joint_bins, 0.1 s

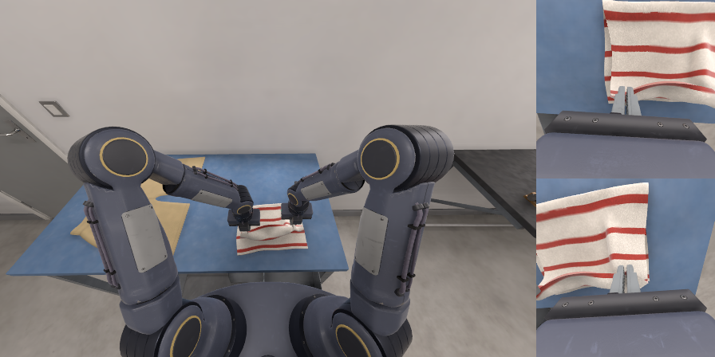R joints -27 39 -13 117 -27 28 40, 404 -107 291, 8 0 -100, 0 -100 0, 4. L joints -13 39 11 121 -51 35 66, 379 81 292, 8 0 -100, 0 -100 1, 3. Torso joints 593. Base. Camera 51 -1 960, 66 -1 -75, -1 -100 0

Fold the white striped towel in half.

127 131 126 131 127 122 130 0 124 131 124 131 123 123 135 3 128 128 128 128
